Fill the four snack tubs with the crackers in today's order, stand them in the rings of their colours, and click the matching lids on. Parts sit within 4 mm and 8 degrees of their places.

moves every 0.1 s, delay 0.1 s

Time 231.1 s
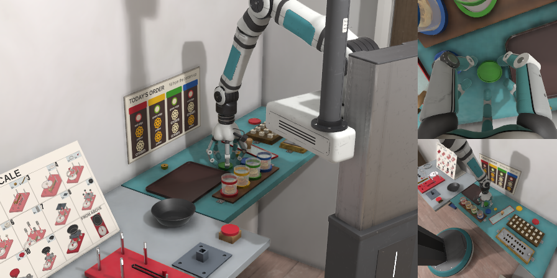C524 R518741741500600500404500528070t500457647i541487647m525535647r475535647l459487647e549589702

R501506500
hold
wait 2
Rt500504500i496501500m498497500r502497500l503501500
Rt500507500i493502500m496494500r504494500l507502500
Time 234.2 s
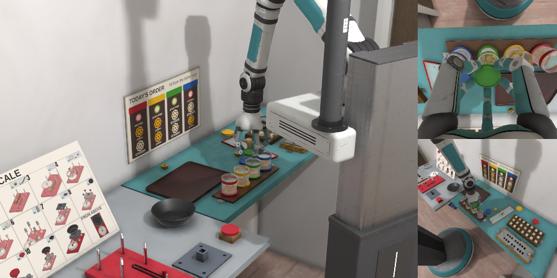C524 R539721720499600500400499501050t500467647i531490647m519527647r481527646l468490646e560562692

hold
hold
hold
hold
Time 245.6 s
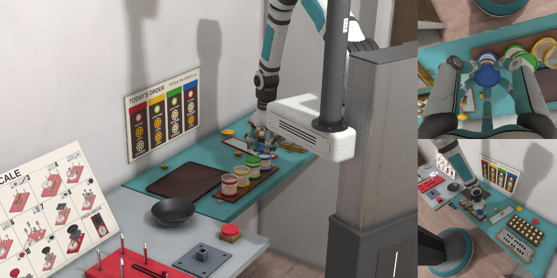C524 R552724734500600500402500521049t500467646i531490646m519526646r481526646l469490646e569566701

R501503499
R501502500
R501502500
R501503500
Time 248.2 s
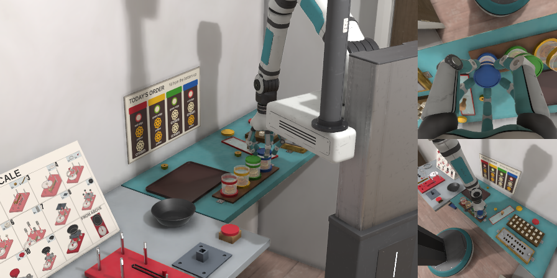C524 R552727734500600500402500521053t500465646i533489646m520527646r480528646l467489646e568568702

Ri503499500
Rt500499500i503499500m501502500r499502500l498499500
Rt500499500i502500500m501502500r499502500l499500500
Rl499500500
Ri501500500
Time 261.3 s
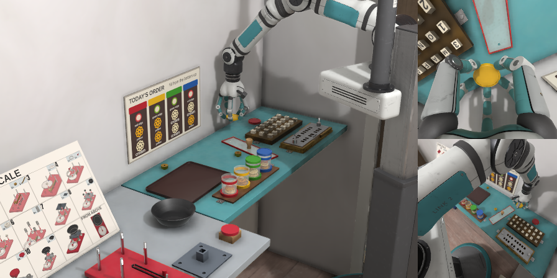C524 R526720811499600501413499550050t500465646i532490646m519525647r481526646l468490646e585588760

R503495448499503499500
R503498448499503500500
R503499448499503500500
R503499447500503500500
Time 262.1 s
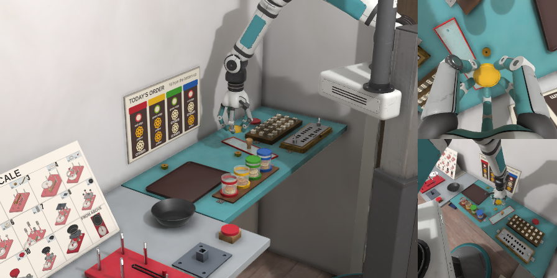C524 R527718767500600500418500557050t500465646i532490646m519525647r481526646l468490646e581572741

R503499447500503500500
R503499447
R503499447499502500500
R503499448499503500500
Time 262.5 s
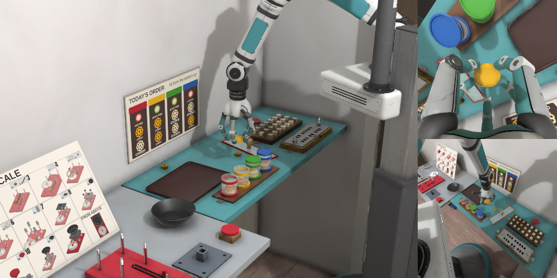C524 R528719741500600501420500560050t500465646i532490646m519525647r481526646l468490646e578567725

R503498448499503501500l505501499
R503499447499503501500
R503500449500502500500
R503500452500502500500
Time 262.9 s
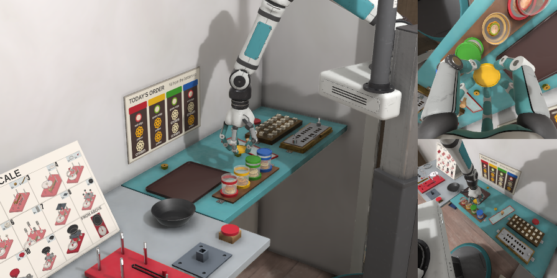C524 R529719718500600500423500564050t500465646i532490646m519525647r481526646l468489647e577566712

R502502462
R502504474499500500500
R502503487
R501501496
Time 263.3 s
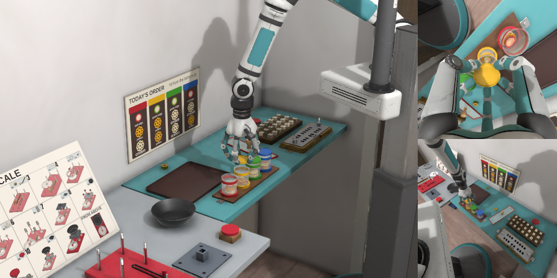C524 R530720704500600501424499565050t500465646i532490646m519525647r481526646l468489647e576566705

hold
hold
hold
Rt500507498i491503497m493491496r505493497l510503496
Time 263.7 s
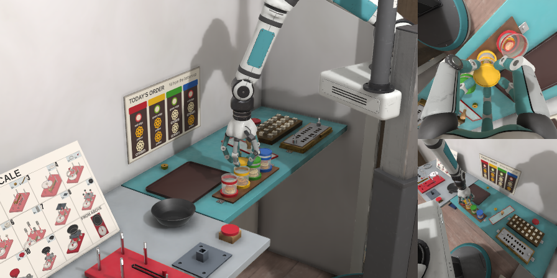C524 R530720703500600500424500565050t500465646i532490646m519525647r481526646l468489647e576566704

Rt500511497i487505495m490487494r508489495l515504494
Rt500511496m490487493l515505494
Ri487505494
Rr509489495
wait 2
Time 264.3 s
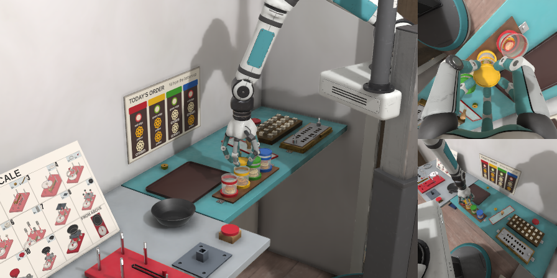C524 R530720703500600500424500565048t500466646i531490646m518525647r481525646l468490646e576566705

R502504500
R502509501
R501509501
R501507500
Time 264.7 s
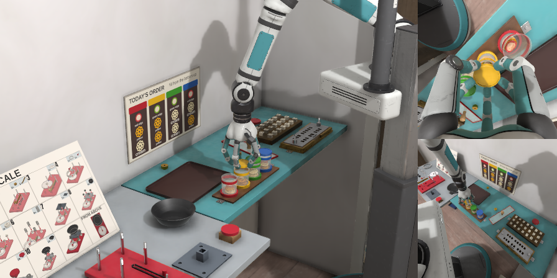C524 R530723703500600500424500565048t500466646i531490646m518525647r481525646l468490646e575569705

R502506500
R501504500
R501502500
R501501500i487503495m491486493
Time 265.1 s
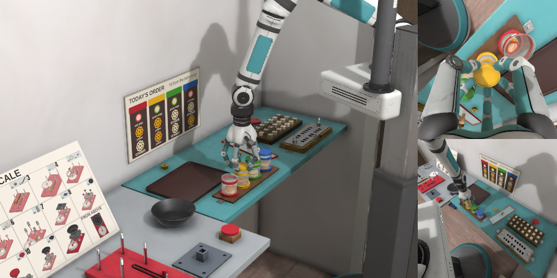C524 R530726703500600500424500565048t500466646i531490646m518525647r481525646l468490646e574570705

R501502500
R501504500
R501506500
R501508500
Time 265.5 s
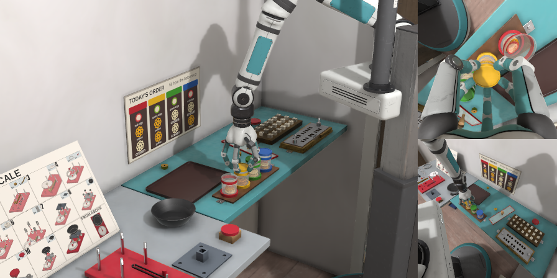C524 R530726703500600500424500565048t500466646i531490646m518524646r482525646l468489646e573571705

R502510500
R502512500i487505495m491488494r509488494
hold
hold
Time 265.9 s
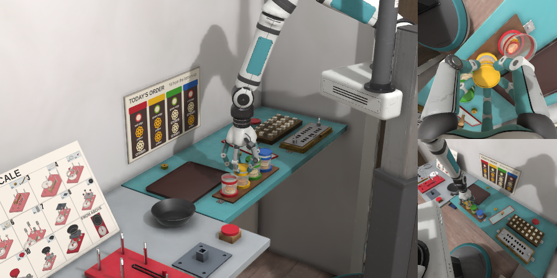C524 R530727703500600500424500565047t500466646i530489645m518524646r481525645l468489646e573572705

R502508500
R502504500
R502501500
R502499500
R502499500
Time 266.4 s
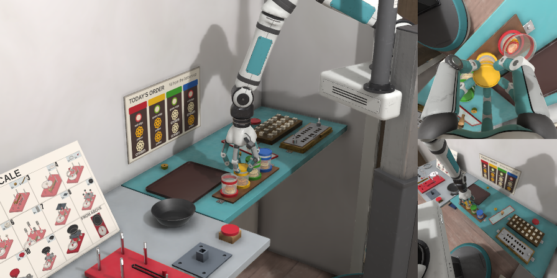C524 R530726703500600500424500565048t500466646i531490645m518524646r481525646l468489646e573571704

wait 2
Rt500505499i493502498m495493498r505494498l507503498
Rt500499500i499500500m500499500r500499500l501500500
Ri501500500m500501500r499500500l499500500
Rr499500500
Rt500499500i501500500m500501500r500501500l499500500
Rm501501500r500501500
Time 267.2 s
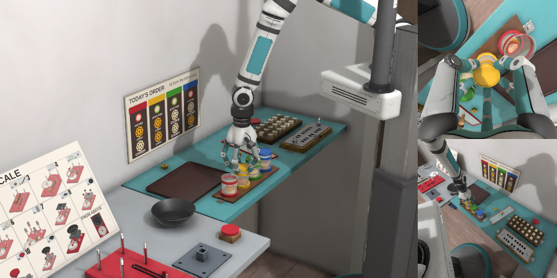C524 R530726703500600500424500565051t500464646i533489646m519526647r480526646l467489646e573571705

Rt500496500i504499500m503503500r498504500l496499500
Rm503503499r498503499
Rt500498500
Ri503499500m503504500r497503500
Rr498503500l499500500
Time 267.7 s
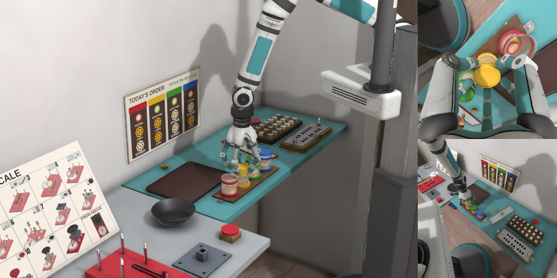C524 R530727703500600500424500565059t500460646i536488646m522529646r478529646l463488646e573571705

Rt500499501m502503501r498503501
Rt500499500l499500500
Rt500499500
Ri501500501
R501494500
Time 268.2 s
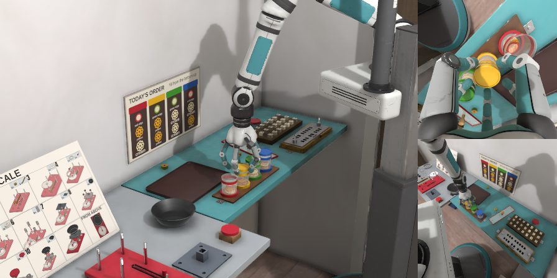C524 R530727703500600500424500565065t500459646i538487646m524532647r476532647l462488646e573571705

R501485501
R503477510500499500500
R506474525500497500500
R507479539500495500500
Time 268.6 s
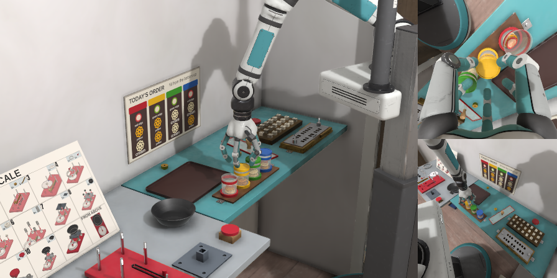C524 R530720706500600500423500564065t500459646i539487647m524532647r476532647l462488646e576567706

R508489547500494500500
R508496551500493500500
R509499552500493500500
R509499552501493500500
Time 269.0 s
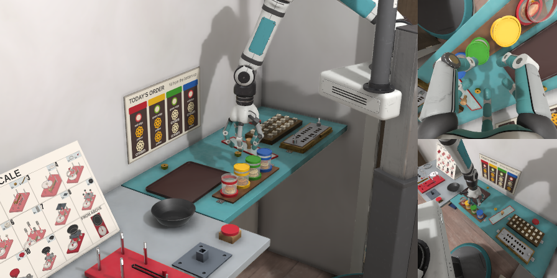C524 R534715730500600499416500555065t500459646i539487647m524532647r476532647l462488646e581562721

R509499552501492500500
R509499551501492500500
R509499551501493500500
R509499552501493500500
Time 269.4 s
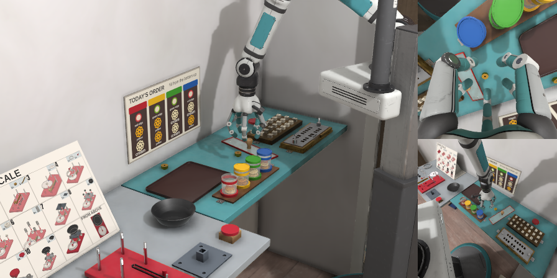C524 R537715753500600500411500545065t500459646i539487647m524532647r476532647l462488646e584564734

R509499552500493500500
R509499551500493500500
R509499551501492500500
R509499551501492500500
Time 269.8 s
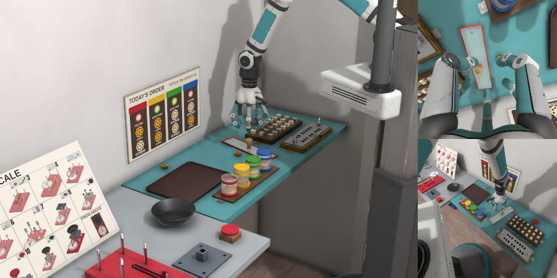C524 R540715774500600499407500536065t500459646i539487647m524532647r476532647l462488646e587566744

R509499551501493500500
R509499552501493500500
R509499552500493500500
R509499551500493500500
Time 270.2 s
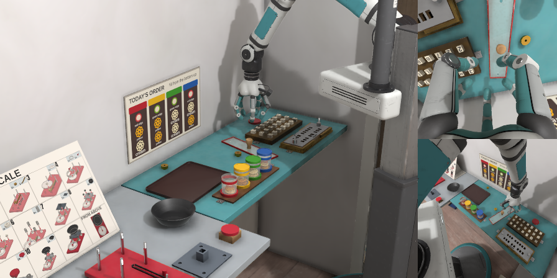C524 R544715800500600499403500523065t500459646i539487647m524532647r476532647l462488646e592573758

R509499551501492500500
R509499551501492500500
R509499551501493500500
R509499551501493500500
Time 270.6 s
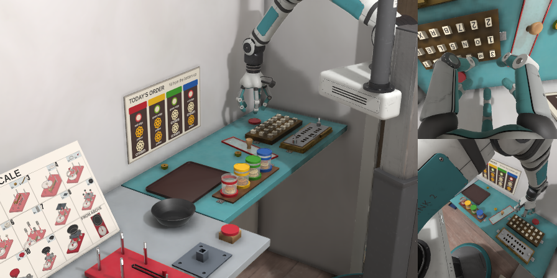C524 R547715820500600499401500513065t500459646i539487647m524532647r476532647l462488646e595579765

R509499552501493500500
R509500550500493501500
R508502547500495501500
R507505538501497500500
